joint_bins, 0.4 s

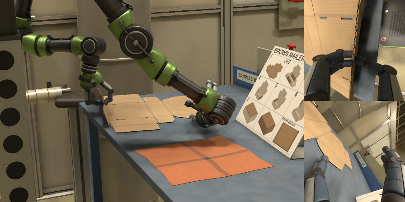R joints 23 26 29 56 -92 -100, 547 -169 81, 32 93 16, 40 -29 87, 126, tips 0 -75 145, 12 74 146, -12 74 147. L joints -42 -28 119 8 -104 32, 255 81 44, 40 -8 -91, -89 18 -41, 0, tips 0 8 128, 12 -7 130, -12 -7 130. Torso joints 714. Base. Camera -243 -1759 536, 34 91 -25, 93 -36 -4

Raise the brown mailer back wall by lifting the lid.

128 128 128 128 128 128 255 128 128 128 128 128 128 128 128 128 146 123 138 136 126 110 0 128 128 128 128 128 128 128 128 128 128 128 128 128
